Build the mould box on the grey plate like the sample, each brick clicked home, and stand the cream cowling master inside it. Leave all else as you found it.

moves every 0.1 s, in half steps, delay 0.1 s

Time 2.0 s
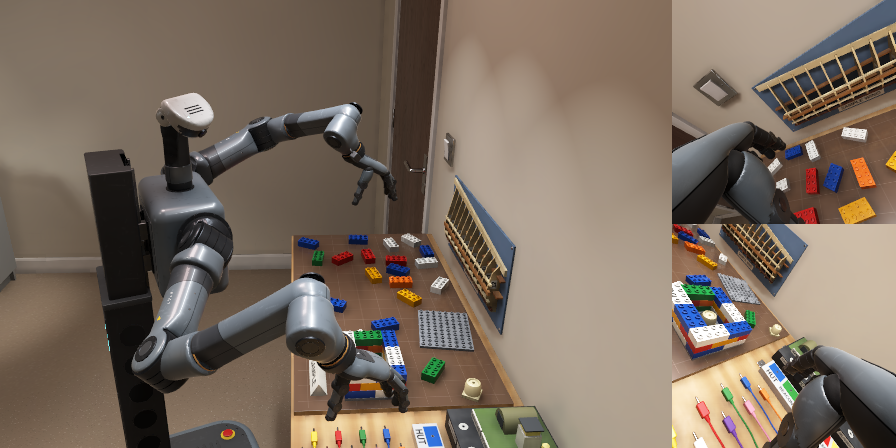C523 R513667447501600500591500543096t517487622i529606624m506607625r482607621e422663466 L528643628500600500409500458096t517513622i529394623m506393625r482393621e444611680

hold
R500496500 L500496500
R500488500e500488500 L500488500e500488500
R500474500e500474500 L500474500e500474500
R500464500e500464500 L498464500e500464500
R498454502e500458500 L498454500e500458500
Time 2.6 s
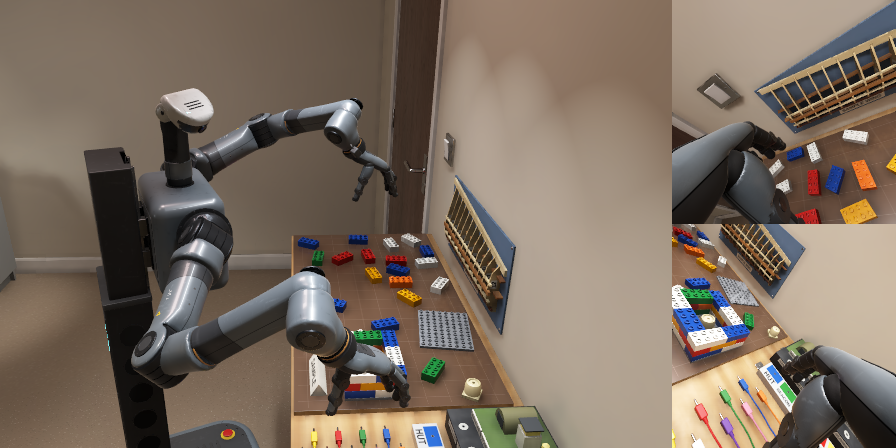C523 R513664446501600500590500543096t517487622i529606624m506607625r482607621e422660466 L528639628500600500409500458096t517513622i529394623m506393625r482393621e444608680

R498446502e502454498 L500446500e500452498
R500450500e502454498 L500450502e500454500
R500456500e502456500 L500456502e500456500
R500458500e500456500 L500458500e500458500
R500458500e500458500 L500458500e500458500
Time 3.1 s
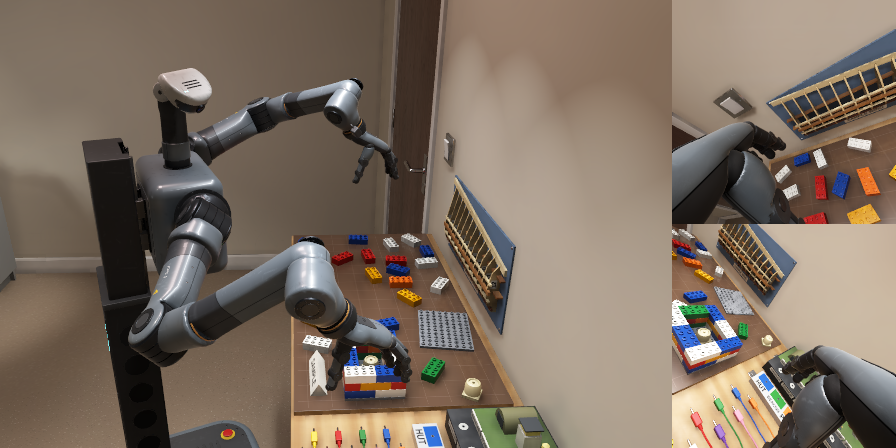C523 R513649447501600500590500543096t517487622i529606624m506607625r482607621e422645466 L528625628500600500409500458096t517513622i529394623m506393625r482393621e444594680

R500458500e500458500 L498460500e500458500
R500458500e500458500 L500458500e500458500
R500458500e500458500 L500458500e500458500
R500460500e500458500 L500460500e500458500
R500458500e500458500 L500460500e500458500
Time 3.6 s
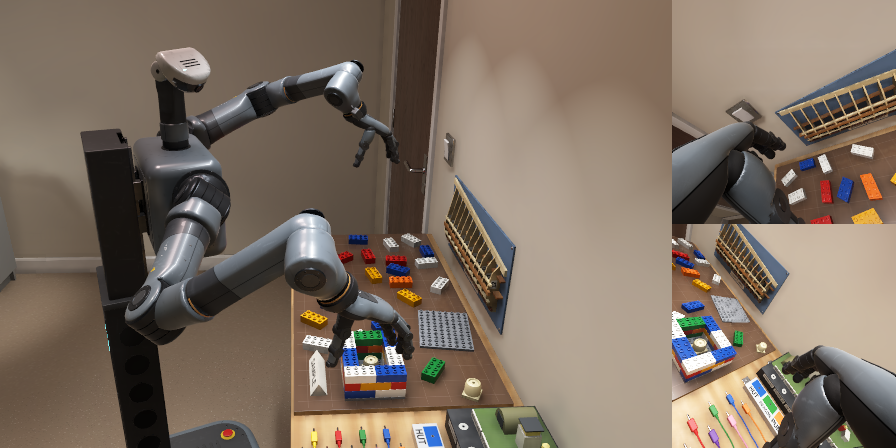C523 R513639447501600500590500543096t517487622i529606624m506607625r482607621e422636466 L528614628500600500409500458096t517513622i529394623m506393625r482393621e444584680

R498458500e500458500 L500458502e500458500
R498458500e500460500 L498458502e500458500
R500460502e500460500 L498458500e500460500
R500462502e498460500 L500462500e500462500
R500470500e498464502 L500470500e500466502
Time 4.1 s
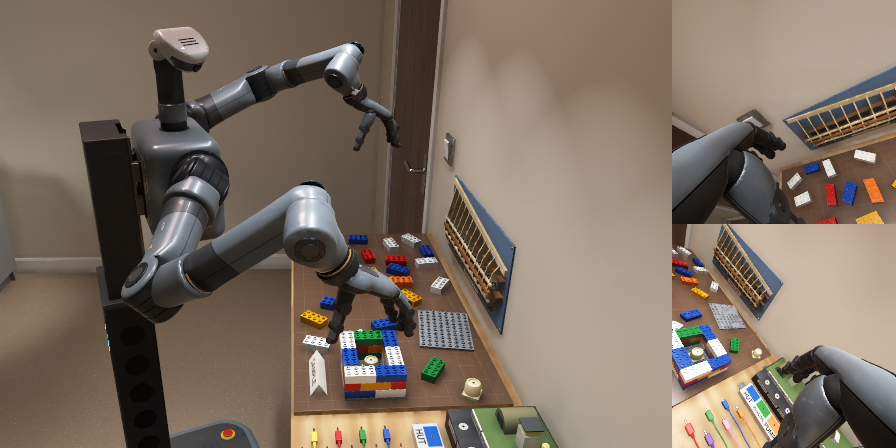C523 R513626447501600500590500543096t517487622i529606624m506607625r482607621e422622466 L528602628500600500409500458096t517513622i529394623m506393625r482393621e444571680

R500482500e498476502 L500482500e500474502
Re498490502
hold
hold
R500498500
hold
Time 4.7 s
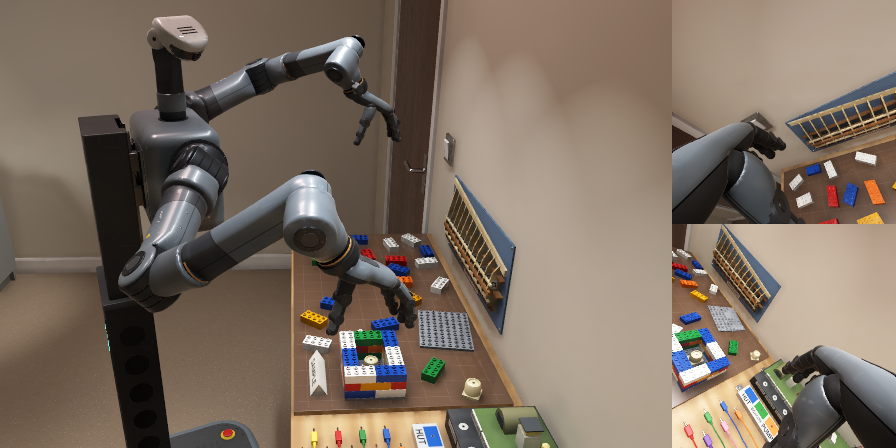C523 R513624447501600500590500543096t517487622i529606624m506607625r482607621e422619466 L528600628500600500409500458096t517513622i529394623m506393625r482393621e444568680

B500500498
B502500490
B505500476
R500500498 B507500460
R501502496 B509500447
R499502496 L501500494 B512499437
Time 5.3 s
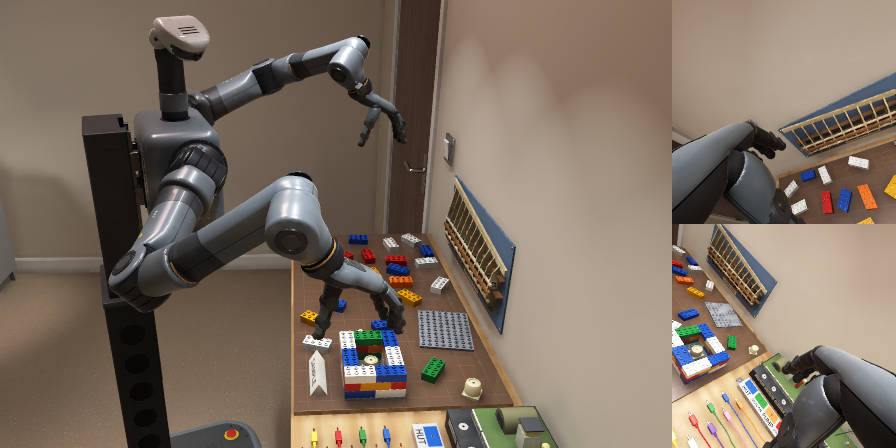C523 R506624440501600499593500537096t517487622i529606623m506607625r482607621e416619465 L532600620500600499407500463096t517513622i529394623m506393625r482393621e451568678

R497500495 B513499430
L500500498 B513499427
B514499428
B514499430
B512499436
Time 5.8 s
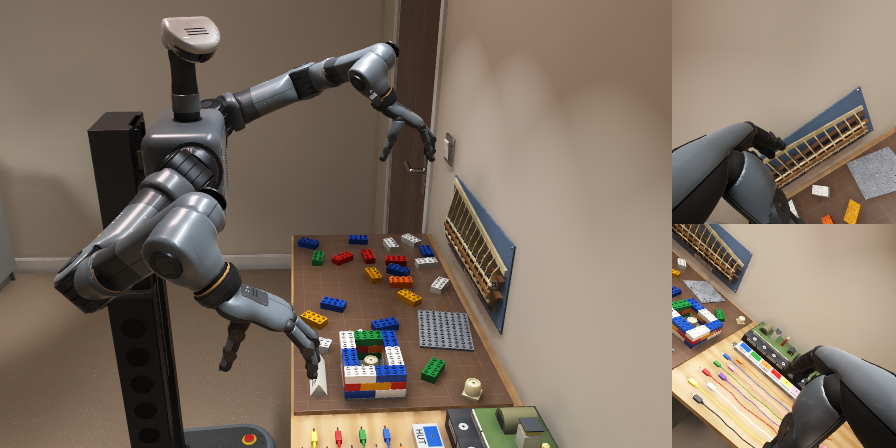C523 R469624415501600499600500509096t517487622i529606623m506607625r482607621e388619466 L546600580500600500400500491096t517513622i529394623m506393625r482393621e487568657

B510499445
B508499457
R499498504 B506500470
R501498504 L499498504 B503500486
R505498505 L501498506
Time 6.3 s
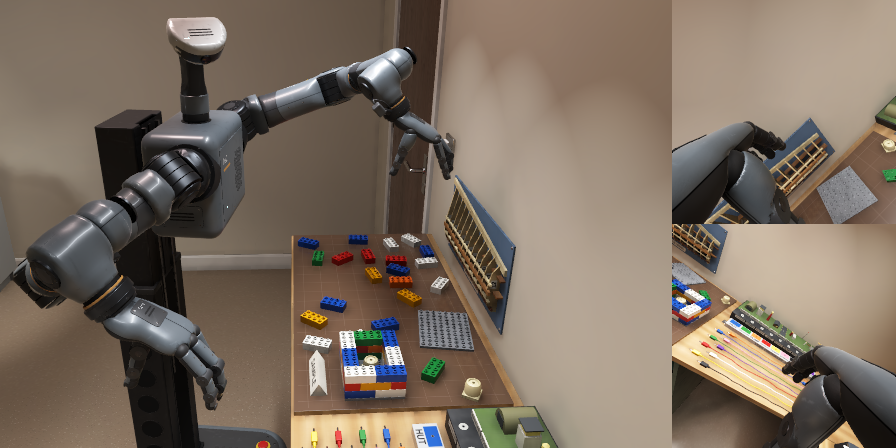C523 R445624406501600500600499492096t517487622i529606623m506607625r482607621e375619469 L548600555500600500400500508096t517513622i529394623m506393625r482393621e501567643

R504498503
L499500504
hold
hold
R500500500
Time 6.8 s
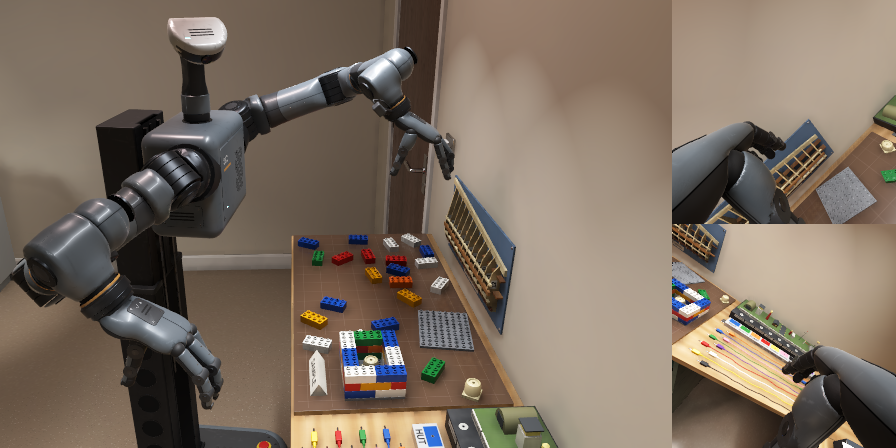C523 R445624407500600499600499492096t517487622i529606623m506607625r482607621e376619469 L548600557500600500400500508096t517513622i529394623m506393625r482393621e501568644

hold
hold
hold
Lr500502501
Lr502525501
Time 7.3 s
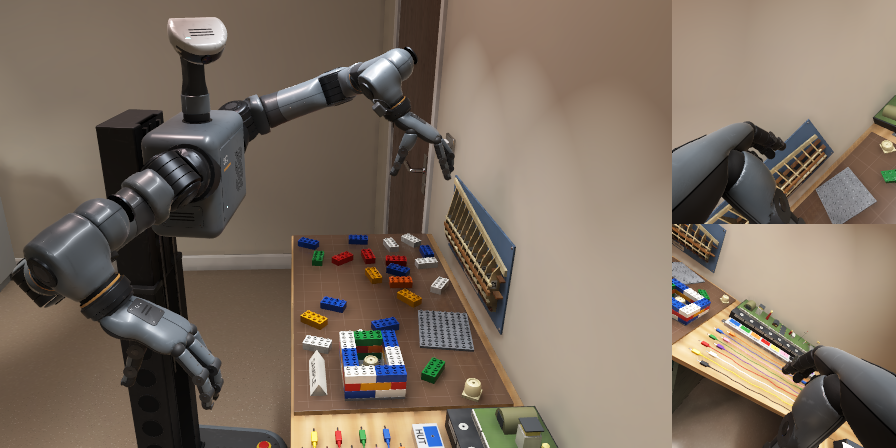C523 R445624407500600499600500492096t517487622i529606623m506607625r482607621e376619469 L548600557500600500400500508096t517513622i529394623m506393625r482393621e501568644

Lr505554485
Lr505559459
Lr502539447
hold
hold
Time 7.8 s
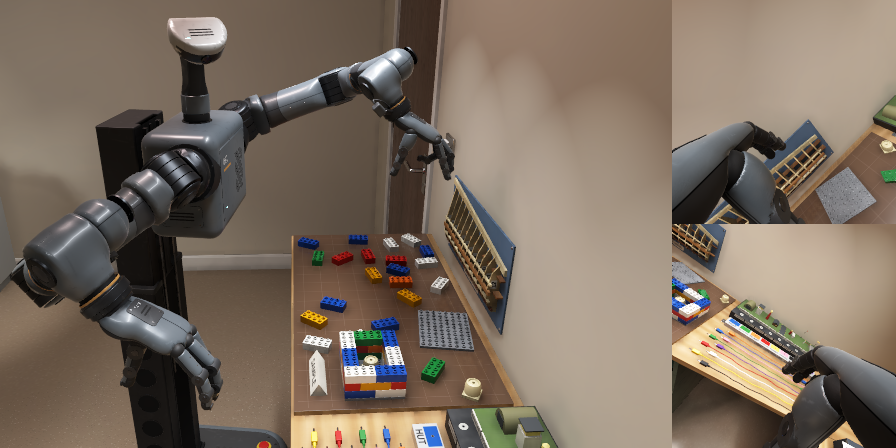C523 R445624407500600499600500492096t517487622i529606623m506607625r482607621e376619469 L548600556500600500400500508096t517513622i529394623m506393625r487458584e501568644

Lr500500495
hold
Rr500498500
Rr502475501
Rr505446485
Rr504441460
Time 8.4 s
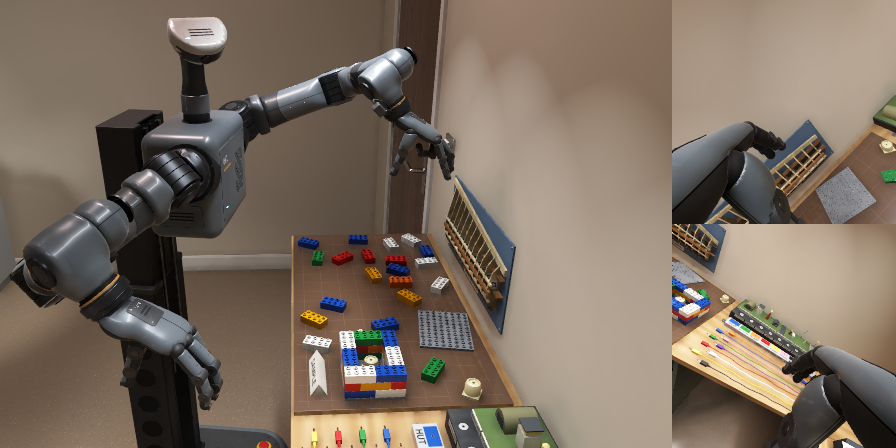C523 R445624407500600499600500492096t517487622i529606623m506607625r483592622e376619469 L548600556500600500400500508096t517513622i529394623m506393625r487459567e501568644

Rr502461446
Rr501485465
Rr500497486
Rr500500495
hold
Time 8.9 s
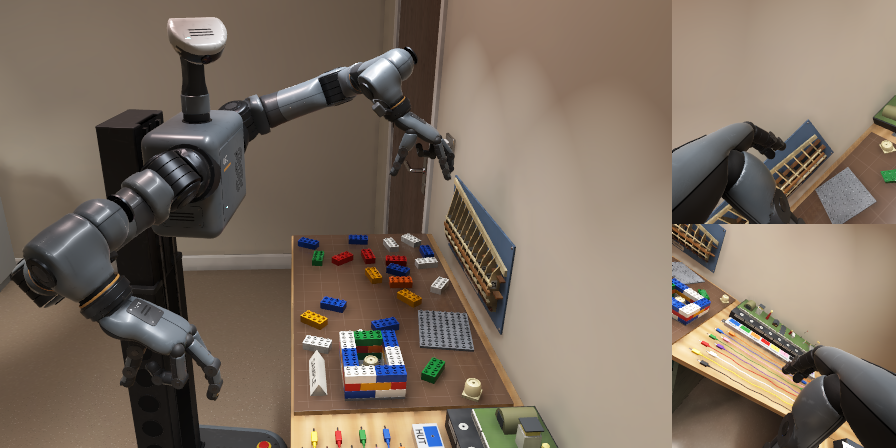C523 R445624406500600499600500492096t517487622i529606623m506607625r487539571e376619469 L548600556500600500400500508096t517513622i529394623m506393625r487459567e501568644

L496504497498500502500
L490512488489500506500
L483520479479498515500
L474528470468496521500e506524513
L462532460459496530500e505530519
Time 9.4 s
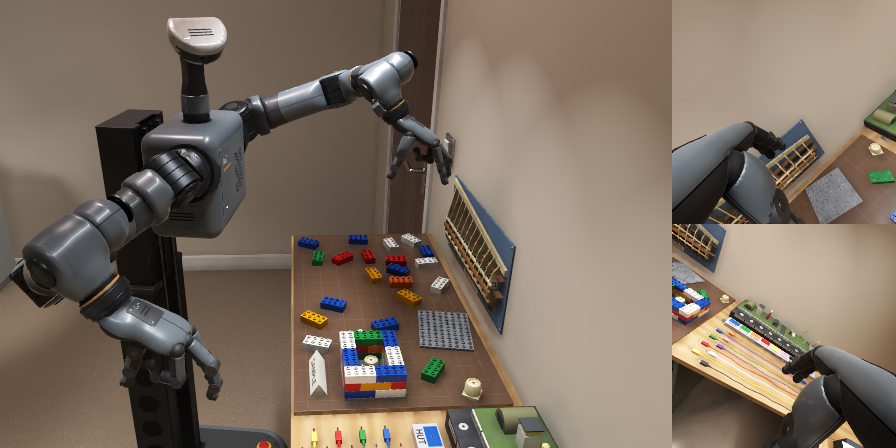C523 R445624406500600499600500492096t517487622i529606623m506607625r487540567e376619469 L546602553494599492400495508096t517513622i529394623m506393625r487459567e502570645

L451528454449492539500e506544523
L441520448442486549500e505554529
L435508447433478562500e503560535
L437490452427472576500e501572535
L448470459425464589500e496580540
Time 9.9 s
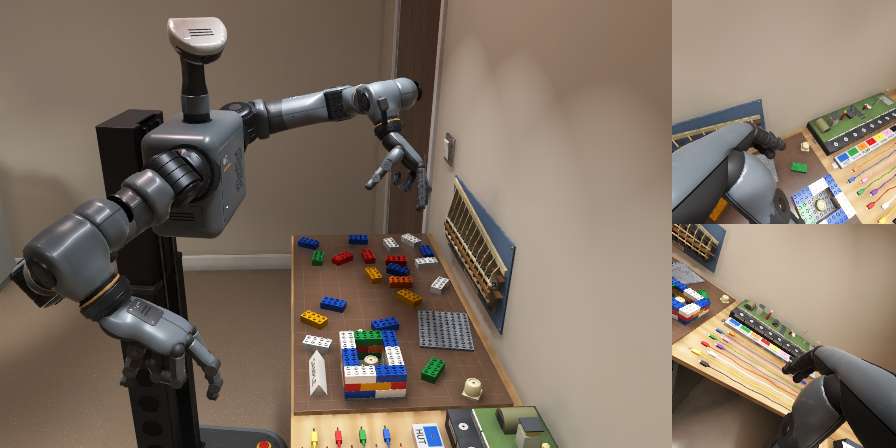C523 R445624406500600499600500492096t517487622i529606623m506607625r487540567e376619469 L531607538463574444409460507096t517513622i529394623m506393625r487459567e503582651

L466450474423458601500e489580543
L489436494423452615500e480584549
L522432518425448630500e472590550
L556442545427446642500e461592553
L588468573428446651500e453590551
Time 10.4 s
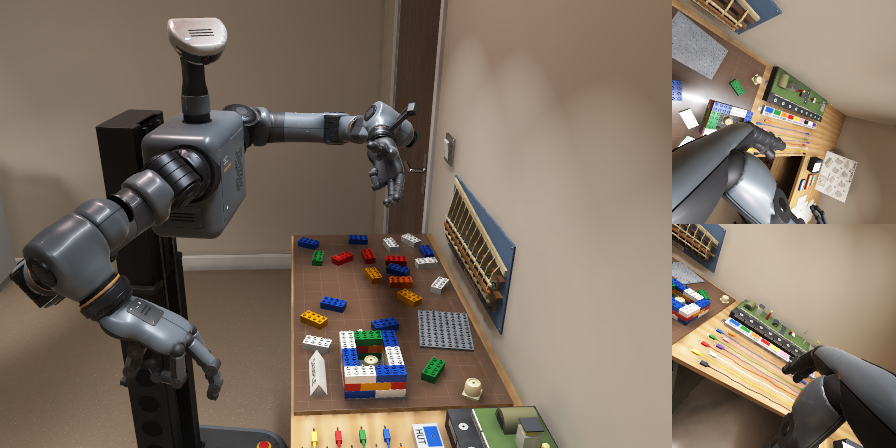C523 R445624406500600499600500492096t517487622i529606623m506607625r487540567e376619469 L527588533482467407482408536096t517513622i529394623m506393625r487459567e497608666

L611500594430446659500
L624546615431446665500
L617594628431446665500
L598640635432446663500
L566674634434446660500
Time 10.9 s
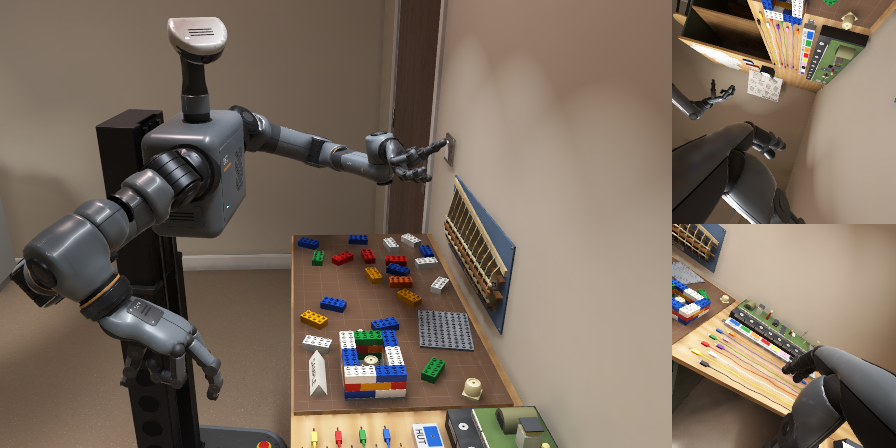C523 R445624406500600499600500492096t517487622i529606623m506607625r487540567e376619469 L557596561580466451543476587096t517513622i529394623m506393625r487459567e483625677

L531678624441444644500e421550536
L503658608455442620500e431546524
L481636592466446600500e441536517
L463626581474450589500e445530514
L446618572479454584500e447526512
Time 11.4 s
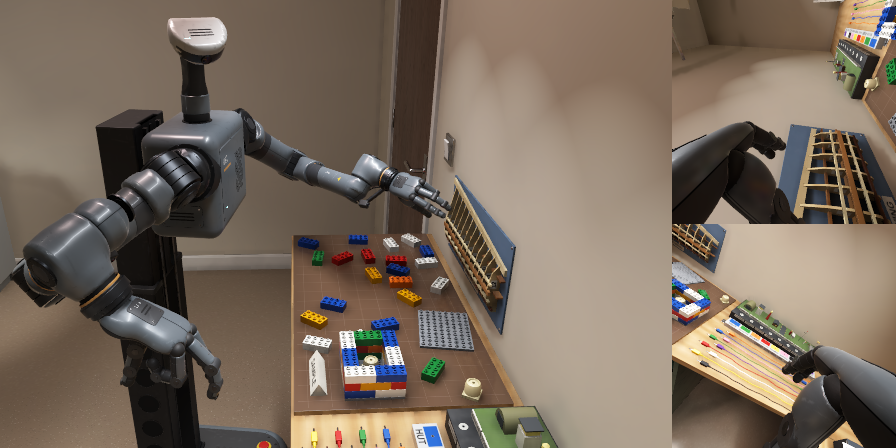C523 R445624407500600499600500492096t517487622i529606623m506607625r487540567e376619469 L562646596573568492467545583096t517513622i529394623m506393625r487459567e461638686

L433608564484458578500e452520511
L425592553489462571500e456516509
L422578542492468562500e461512506
L430560535496474550500e467510505
L449536528502482537500e480508501
